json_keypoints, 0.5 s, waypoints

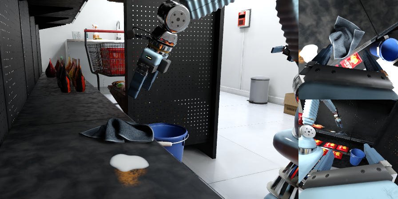R 465 -116 608, -11 99 -9, 92 13 37, 94. L 229 714 511, 35 30 -89, 75 -66 7, 94. Camera -447 944 618, 92 -35 -19, -36 -93 0
{"right": {"points": [477.6, -234.8, 618.9, 412.0, -123.6, 587.3, 517.0, -108.3, 629.1]}, "left": {"points": [186.4, 678.4, 617.8, 271.1, 676.3, 515.5, 186.1, 751.7, 507.0]}}

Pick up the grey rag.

{"right": {"points": [477.7, -234.7, 618.8, 412.1, -123.6, 587.2, 517.0, -108.3, 629.1]}, "left": {"points": [207.3, 700.8, 610.6, 280.6, 705.6, 499.9, 187.6, 771.4, 499.9]}}
